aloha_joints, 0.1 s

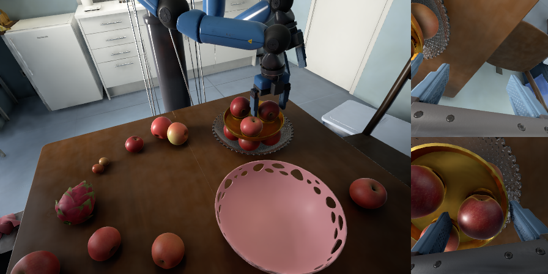R joints -47 46 40 2 -85 47, 489 232 126, -1 4 -100, 0 100 4, 94. L joints 32 -12 132 4 -95 -8, 382 388 195, 39 16 -90, -39 92 0, 94. Torso joints 719. Base. Camera 1023 -126 544, -74 18 -65, 29 95 -6
[0.565, -0.212, 2.306, 0.072, -1.659, -0.144, 1.00, -0.819, 0.801, 0.705, 0.035, -1.482, 0.814, 1.00, 0.719, 0.000, 0.000, 0.000]

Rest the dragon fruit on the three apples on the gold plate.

[0.564, -0.213, 2.308, 0.072, -1.659, -0.144, 1.00, -0.812, 0.768, 0.847, 0.035, -1.589, 0.811, 1.00, 0.719, 0.000, 0.000, 0.000]
